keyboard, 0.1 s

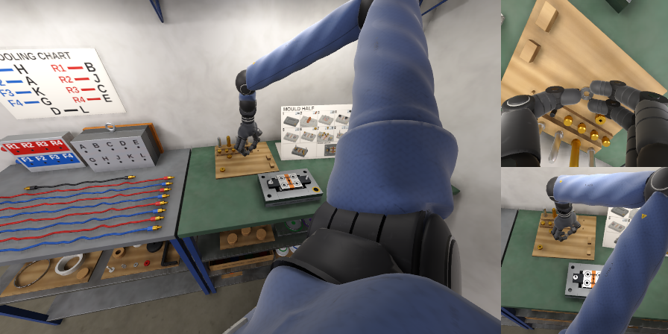R -13 524 742, 0 100 0, -73 0 -69, 10, tips 0 -16 157, 15 17 159, -15 16 158. Base. Head -44 40. Camera 609, 0 65 76, 100 0 0

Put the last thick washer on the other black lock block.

> d18 r4 s11 x10 B 0 0 0.1
